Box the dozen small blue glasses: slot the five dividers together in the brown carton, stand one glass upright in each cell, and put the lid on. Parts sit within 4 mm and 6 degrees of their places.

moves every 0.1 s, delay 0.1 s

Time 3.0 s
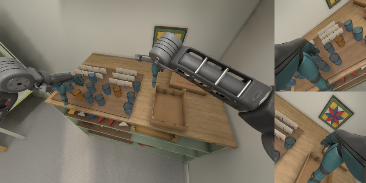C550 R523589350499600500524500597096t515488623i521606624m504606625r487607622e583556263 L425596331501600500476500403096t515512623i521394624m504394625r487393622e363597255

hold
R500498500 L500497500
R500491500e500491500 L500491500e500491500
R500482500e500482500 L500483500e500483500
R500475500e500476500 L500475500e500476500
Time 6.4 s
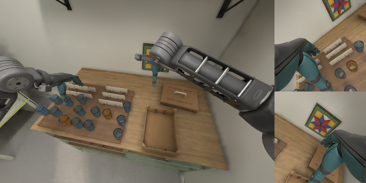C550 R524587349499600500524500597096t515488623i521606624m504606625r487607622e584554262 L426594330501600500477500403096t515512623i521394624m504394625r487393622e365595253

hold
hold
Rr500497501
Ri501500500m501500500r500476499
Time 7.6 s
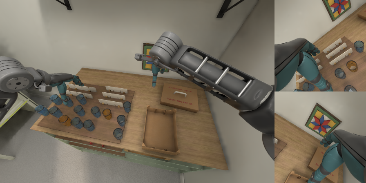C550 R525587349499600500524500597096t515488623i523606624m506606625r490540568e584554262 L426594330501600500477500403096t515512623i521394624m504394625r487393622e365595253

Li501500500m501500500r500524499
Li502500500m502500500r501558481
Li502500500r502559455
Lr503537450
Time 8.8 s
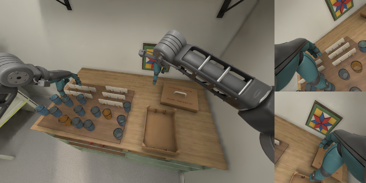C550 R526588353485599497531508595073t515502624i524589625m506592625r490540566e585557263 L419594339501600500477500403073t515498624i524411625m506408625r490460566e365594255

R515515523492516531500t500512500i500488500m500488500 L464506548502499500500t500487500i500512500m500512500
R516519526491518536500t500512500i500488500m501488500 L464509548t500488500i500512500m500512500
R514521526491520538500t500511500i500495500m501488500 L464514547502499500500t500489500i500512500m500512500
R512521525491520538500t500508500i500495500m500495500 L465519547502499500500t500491500i500505500m500512500
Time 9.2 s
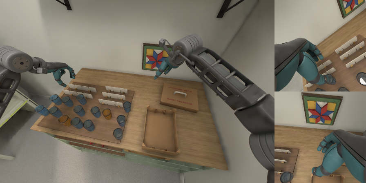C550 R530593361446584494541533585046t515516624i524575625m506578625r490540566e586564263 L407597355501600501477502403045t515484624i524425625m506422625r490460566e368594259

R510521524492520538500t500502500i500497500m500495500 L467525544503499500500t500492500i500505500m500505500
R508521523492520538500i500499500m500499500 L469531542t500497500i500502500m500504500
R505521522492520538500t501507499i499496500m500494499r500501499 L472538537502499500500t500501500i500501500m500501500
R502520521493520538500t500501500i500499500m500499500r500501500 L476544533502499500500t501494499i499504499m500505499r500499499
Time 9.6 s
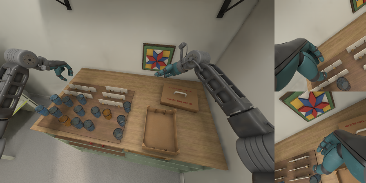C550 R532601372408539508534567565036t515521624i524572625m507572625r490540566e586581263 L392610375502600504479504402030t515477624i524431625m506431625r490460566e375598268

R501519520493520538500t500509499i500495499m500495499r500500499 L480551527503499500500t500498500i500501500m500501500r500499500
R500517519493520538500t499498500i500501500m500501500r500500501 L484555521t500493499i500504500m500503499r500500499
R499514518493520538500 L489559515502499500500t499501500i500498500m501499500r500500501
R497510517493520538500 L493557510t500502500
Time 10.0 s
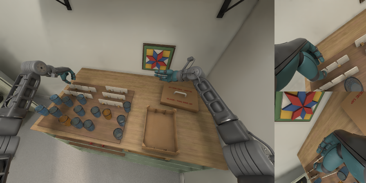C550 R532606381406490533509585551032t515524624i523570625m506570625r490540566e584595261 L385631384502600506480507402023t515472624i524434625m506433625r490460565e380604270

R498507515492520538500 L496548505
R499504513492520538500 L498535502501499500500
R501501511493520538500 L499518501
R504499510493519539500
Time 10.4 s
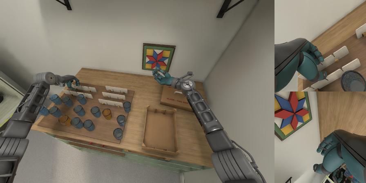C550 R533607387430456556480588544034t515522624i523571625m506571625r490541566e581604259 L384646385502600507481508402028t515475624i523432625m507432625r490460566e383608270

R507497508492519539500
R511496506491519539500
R516496502491518539500
R521497500491518539500
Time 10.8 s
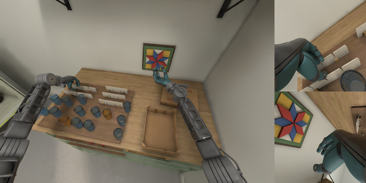C550 R540605391485438577443569545034t515522624i523571625m506571625r490541567e574617253 L384646385502600508481508402028t515475624i523431625m507432625r490460566e383609269

R525499498490518538500
R528501496489518538500 L500500500
R533505494489517538500
R535508491489517538500
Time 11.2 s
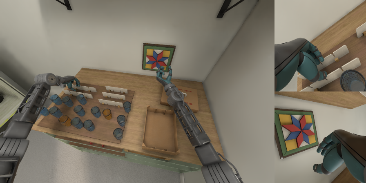C550 R553606390535455582425540553034t515522624i523571625m506571625r490541567e578620250 L384646385502600508481508402028t515475624i523431625m507432625r490460566e383609269

R536512488487517538500 L500500500
R537515485487516538500
R538519483486516538500
R538522480485516538500
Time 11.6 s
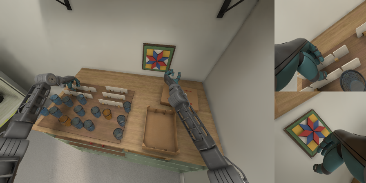C550 R570614384566498575425510566034t515522624i523571625m506571625r490541567e582622247 L384646385502600508481508402028t515475624i523431625m507432625r490460566e383609269

R537522476485516538500
R537524473484516538500
R536525470483516538500
R534524467483515537500e505508490
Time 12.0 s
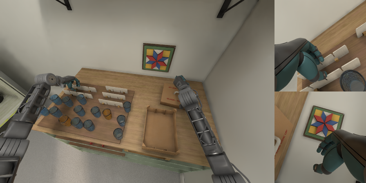C550 R583624374569543558439492579034t515522624i523571625m506571625r490541567e585624244 L384646385502600508481508402028t515475624i523431625m507432625r490460566e383609269

R533521464482515537500
R532519460481515537500
R532513456481515537500
R531509455481514535500
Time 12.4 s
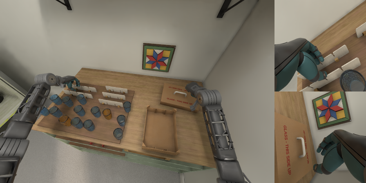C550 R596634355539588525466489593034t515522624i523571625m506571625r490541567e589627238 L384646385502600508481508402028t515475624i523431625m507432625r490460566e383609269

R528503458483511531500
R523499464486509525500
R517497472490507519500
R512497481493505513500
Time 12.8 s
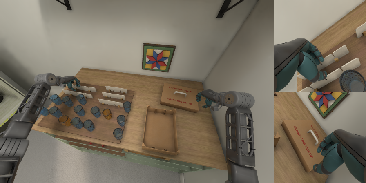C550 R604635341508600505480497598034t515522624i523571625m506571625r490541567e592627236 L384646385502600508481508402028t515475624i523431625m507432625r490460566e383609269

R506498491
R502499497498501502500
R500500500499500500500
hold
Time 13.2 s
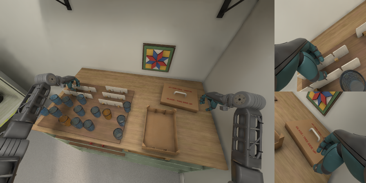C550 R605635337500600500484500599034t515522624i523571625m506571625r490541567e594626236 L384646385502600508481508402028t515475624i523431625m507432625r490460566e383609269

Lt500498500i500501500m500502500
L500509500t500496500i500504500m500504500
L499520499t500496500m500504500
L499529498t500496500i500504500m500504500
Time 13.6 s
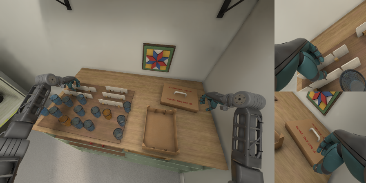C550 R606635337500600500483500599034t515522624i523571625m506571625r490541567e594626236 L384648385502600508481508402023t515472624i523434625m507435625r490460566e383609269

L500529499t500497500i500504500m500504500
L501525500t500497500i500504500m500504500
L500520500t500497500i500504500m500504500
L499515500t500497500i500504500m500505500
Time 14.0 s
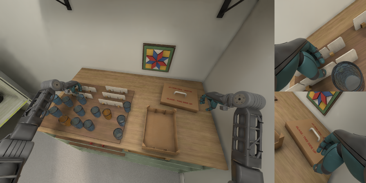C550 R606635337500600500483500599034t515522624i523571625m506571625r490541567e594626236 L384659385502600508481508402014t515468624i523439625m507440625r490460566e385612269

L500511500t500497500i500504500m500505500
L501506501t500496500i500504500m500505500
Li500504500m500505500
L499500500t499496500i500504500m500505500
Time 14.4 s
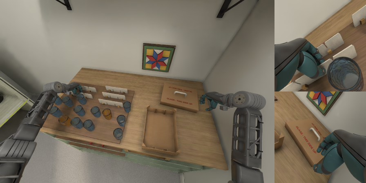C550 R606635337500600500483500599034t515522624i523571625m506571625r490541567e594626236 L384663385502600508481508402003t516464624i523444625m507446625r490460566e386614269

Lt499496500i500505500
Lt500499500m499501500
Lt501488496i499504498m499507497r500500498
Lt503477490i498509495m498512493r500500497
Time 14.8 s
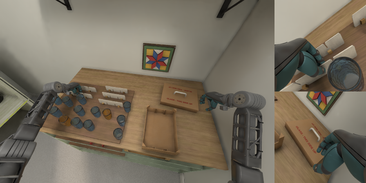C550 R606635337500600500483500599034t515522624i523571625m506571625r490541567e594626236 L384663385502600508481508402000t515463624i524448625m506448626r490460566e386614269

Lt504470486i497512494m498515491
Lt504472486r500500497
Lt504472486i497512494m500516491r500502496
hold
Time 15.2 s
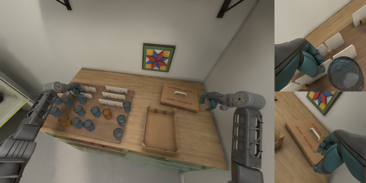C550 R606635337500600500483500599034t515522624i523571625m506571625r490541567e594626236 L384663385502600508481508402000t516461624i524448625m507449625r490460562e386614269

Lr500502497
hold
hold
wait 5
L500491500
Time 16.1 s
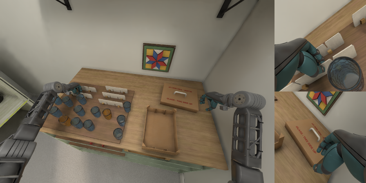C550 R606635337500600500483500599034t515522624i523571625m506571625r490541567e594626236 L384663385502600508481508402000t515460624i524448624m505449625r490462559e386614269

L501480499
L506465497
L514457493
L526456487500502500500
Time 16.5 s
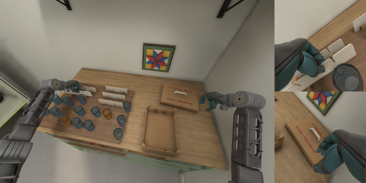C550 R606635337500600500483500599034t515522624i523571625m506571625r490541567e594626236 L385653384502600508481508402000t515461624i524448624m505449625r490462559e384612268

L537463482500505500500e485493488
L544472478500508500500
L547478477500510500500
L550483476499513499500
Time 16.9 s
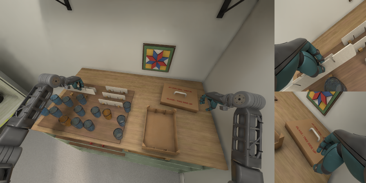C550 R606635337500600500483500599034t515522624i523571625m506571625r490541567e594626236 L403639376502600508472508404000t515460624i524448624m505449625r490462559e378610263

L551486475499516499500
L551488475500517500500
L551491475500517500500
L552493475499517499500
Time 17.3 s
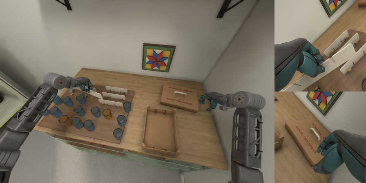C550 R606635337500600500483500599034t515522624i523571625m506571625r490541567e594626236 L423633366503600507451508413000t515460624i524448624m505449625r490462559e377611261

L553494475499516499500
L552495475500516500500
L552496475500517500500
L552498474500517499500
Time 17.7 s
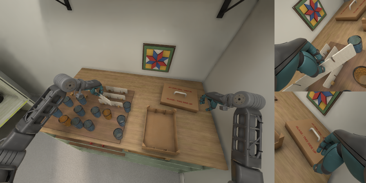C550 R606635337500600500483500599034t515522624i523571625m506571625r490541567e594626236 L444632356505600506433508426000t515460624i524448624m505449625r490462559e381613263

L553498475500517499500
L552499475500516500500
L552499475499516500500
L552499475499516500500
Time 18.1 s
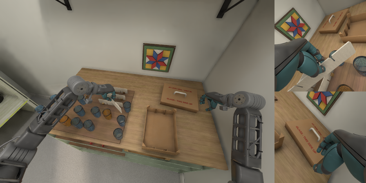C550 R606635337500600500483500599034t515522624i523571625m506571625r490541567e594626236 L466631346506600505418508444000t516460624i524448624m505449625r490462559e388617268

L552500475500517500500
L552500475500517499500
L552501474500516499500
L552501475500516500500
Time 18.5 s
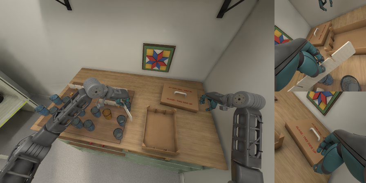C550 R606635337500600500483500599034t515522624i523571625m506571625r490541567e594626236 L487631336508600503407508464000t516460624i524448624m505449625r490462559e398620273

L552502475500516500500
L552502475500516500500
L552503475500517499500
L552504475500517500500
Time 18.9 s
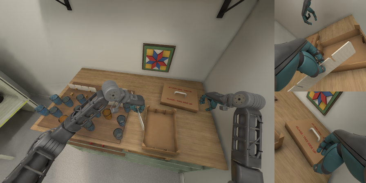C550 R606635337500600500483500599034t515522624i523571625m506571625r490541567e594626236 L508632326508600501401508486000t516460624i524448625m505449625r490462559e412622279

L552505475500516500500
L552505475500515500500
L551507476500514499500
L551511476500511499500
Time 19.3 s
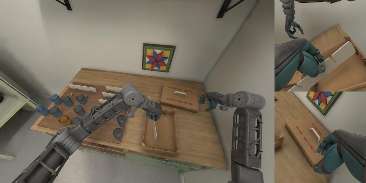C550 R606635337500600500483500599034t515522624i523571625m506571625r490541567e594626236 L529635316508600499401508508000t516460624i524448625m505449625r490462559e428622282

L548515477500508500500
L537518481500505500500
L524519488
L511514495
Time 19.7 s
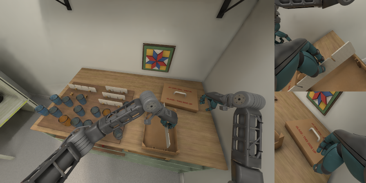C550 R606635337500600500483500599034t515522624i523571625m506571625r490541567e594626236 L545641308508600499402508516000t516460624i524448625m505449625r490462559e440623281

hold
hold
hold
hold
L500508500503505498500
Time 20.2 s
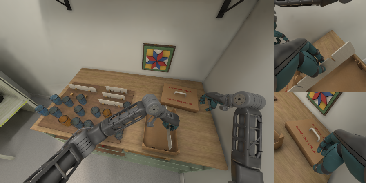C550 R606635337500600500483500599034t515522624i523571625m506571625r490541567e594626236 L546643308508600499402508516000t516460624i524448625m505449625r490462559e441624281

L500516501506510497500
L499519501505508498500
L500515500
L500513500
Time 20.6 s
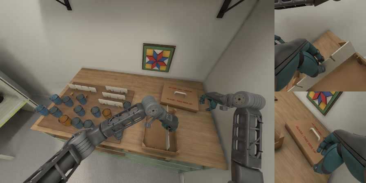C550 R606635337500600500483500599034t515522624i523571625m506571625r490541567e594626236 L546648308511599503404509525000t516460624i524448625m505449625r490462559e440625280

L500513500
L500513500
L500514500
L500515500
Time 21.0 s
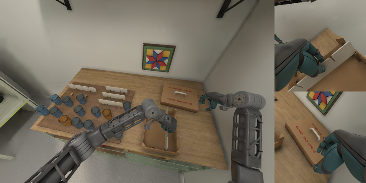C550 R606635337500600500483500599034t515522624i523571625m506571625r490541567e594626236 L546653308511599504404509525000t516460624i524448625m505449625r490462559e439627278

L500517499
L500517499
L500516500
L500515500
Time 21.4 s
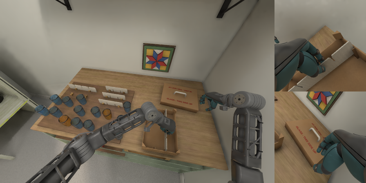C550 R606635337500600500483500599034t515522624i523571625m506571625r490541567e594626236 L546660308511599503404509525000t516460624i524448624m505449625r490462559e439629277

L500513500
L500508500
hold
hold
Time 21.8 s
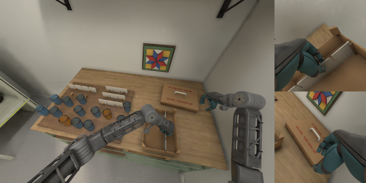C550 R606635337500600500483500599034t515522624i523571625m506571625r490541567e594626236 L546665308511599504404509525000t516460624i524448625m505449625r490462559e439630275

hold
L500501500t501486494i498507497m500508496
Lt501500500i500501500m500501500
L500502500t500502500i500498500m500498500
L500501500t500503500i500496500m500496500
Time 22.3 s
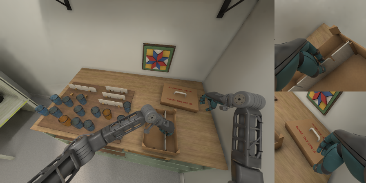C550 R606635337500600500483500599034t515522624i523571625m506571625r490541567e594626236 L546665308511599504404509525000t517462624i525447625m504449626r490462559e439630275

Lt499509500i501489500m500485500r500500502
L500498500t499514500i500485500m501483499r500499504
L499490501t499510500i499489500m501488499r500499505
L496480502r500499504
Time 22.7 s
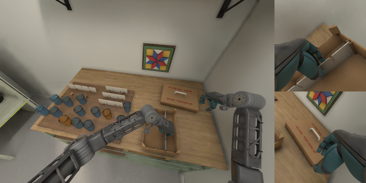C550 R606635337500600500483500599034t515522624i523571625m506571625r490541567e594626236 L546665308511599504404509525024t516473624i525434625m505434625r490461562e439630276

L485471510m501499500r500499503
L472468517500498501500t500500501i500500501r500499502
L460472525500495501500
L455478528500492502500
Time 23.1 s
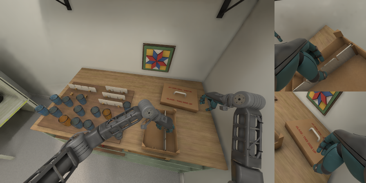C550 R606635337500600500483500599034t515522624i523571625m506571625r490541567e594626236 L540655311510599504403509524029t515475624i524431625m506431625r490460565e435627278

L452485529500488502500
L452489529501485503500
L451492530501483503500
L451493530501483503500
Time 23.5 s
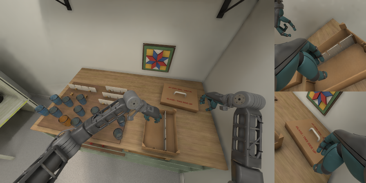C550 R606635337500600500483500599034t515522624i523571625m506571625r490541567e594626236 L519648324506600506400506506028t515475625i524432626m506431625r490460566e418624279

L451495531501482503500
L451496530501482503500
L451497531502482503500
L451497531502482503500
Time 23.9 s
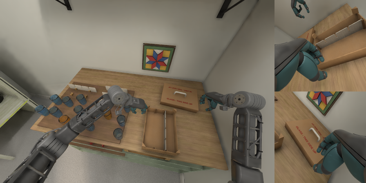C550 R606635337500600500483500599034t515522624i523571625m506571625r490541567e594626236 L501646335501600508401503484028t515475625i524432626m506431625r490460566e409622277

L451498530502482503500
L451499530503482503500
L451500531503482503500
L451500531503483503500
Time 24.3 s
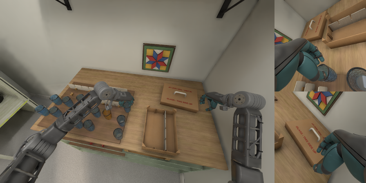C550 R606635337500600500483500599034t515522624i523571625m506571625r490541567e594626236 L478644349494599511409500458028t515475625i524432626m506431625r490460566e397618273

L451500531503483503500
L451500531503482503500
L452500530504482503500
L451500531504482503500
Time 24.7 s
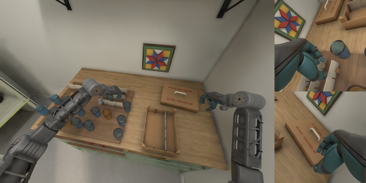C550 R606635337500600500483500599034t515522624i523571625m506571625r490541567e594626236 L461644360488599513421498439028t515475625i524432626m506431625r490460566e392616272

L451500531504483503500
L451500531504483503500
L451500531505482503500
L451500531505482503500
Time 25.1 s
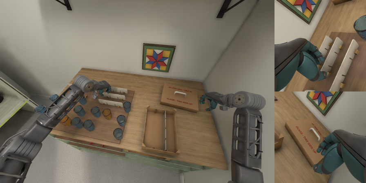C550 R606635337500600500483500599034t515522624i523571625m506571625r490541567e594626236 L438644374480597514440500420028t515475625i524432626m506431625r490460566e389613272

L451500531505483503500
L451500531505483503500
L451500531505483503500
L451500531505485503500
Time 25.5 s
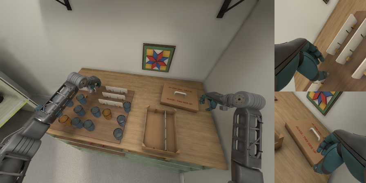C550 R606635337500600500483500599034t515522624i523571625m506571625r490541567e594626236 L418645386473595514462503408028t515475625i524432626m506431625r490460566e390611274

L452500531504488502500
L453501530503491502500
L460503525502494501500
L471506518
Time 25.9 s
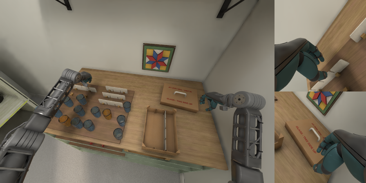C550 R606635337500600500483500599034t515522624i523571625m506571625r490541567e594626236 L398645398469594514477506403028t515475625i524432626m506431625r490460566e394607280

L485506510
L495503504501500501500
hold
hold
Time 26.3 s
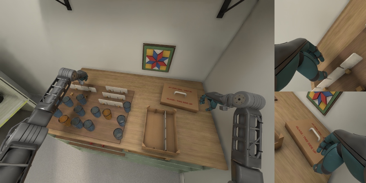C550 R606635337500600500483500599034t515522624i523571625m506571625r490541567e594626236 L392646401468594514478507403028t515475625i524432626m506431625r490460566e396606281

L500513500t500494500i500506500m500504501
L500525500
L501532499t500494500i500507500m500505500
L501528499t500494500i500507500m500506500
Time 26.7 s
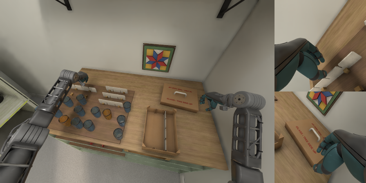C550 R606635337500600500483500599034t515522624i523571625m506571625r490541567e594626236 L392651401468594514478507403021t515471625i524436626m506434626r490460566e397607281

L500524500t499494500i500506500m500506500
L500519500t499494500i500507500m500506500
L500513500t500494499i500507499m500506499
L500509500t500494499i499506499m500506499
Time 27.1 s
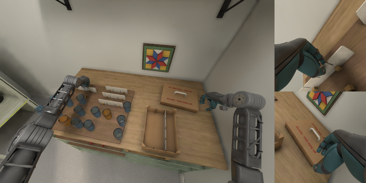C550 R606635337500600500483500599034t515522624i523571625m506571625r490541567e594626236 L392662401468594514478507403005t515463625i524445626m506442626r490460566e400610281

Lt500496500i499503500m500505500
L500502500t500500499i499501500m500504501
Lt501493498i499505498m500502499
Lt502481492i498510495m499506495r500499498
